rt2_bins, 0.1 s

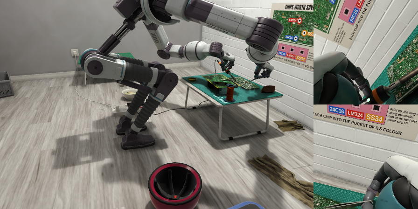R 847 -153 363, 7 37 -93, 99 -10 3, 0, tips 25 48 133, 28 65 135, 9 56 79. L 776 145 369, 20 50 -84, -97 -2 -24, 17, tips 22 -39 154, 32 -76 153, 5 -76 151. Base. Camera -276 -1387 843, 28 88 -39, 95 -31 -2

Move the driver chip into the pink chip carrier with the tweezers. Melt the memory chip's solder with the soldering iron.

0 128 128 128 128 128 128 254 128 128 128 128 128 128 128 128 128 129 128 128 128 128 128 251 128 128 128 128 128 128 128 128 128 128 128 128
